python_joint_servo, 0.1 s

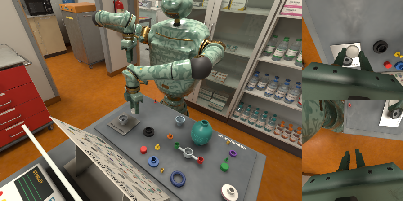R joints 125 43 -87 132 -100 113 -58, 333 -149 271, 0 0 -100, 94 34 0, 18. L joints 107 15 -107 89 124 -89 81, 499 38 97, 0 0 -100, 29 96 0, 40. Torso joints 287. Base. Camera 925 489 625, -62 -49 -61, -63 77 2
right.servo_j([2.180, 0.756, -1.524, 2.296, -1.752, 1.981, -1.014])
right.gripper.move(0.018)
left.servo_j([1.865, 0.260, -1.873, 1.555, 2.167, -1.557, 1.419])
left.gripper.move(0.040)
torso.move(0.287)
base.move(0.000, 0.000, 0.000)

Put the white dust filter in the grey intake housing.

right.servo_j([2.179, 0.758, -1.523, 2.296, -1.751, 1.980, -1.014])
left.servo_j([1.850, 0.149, -1.848, 1.306, 2.228, -1.612, 1.350])
left.gripper.move(0.038)
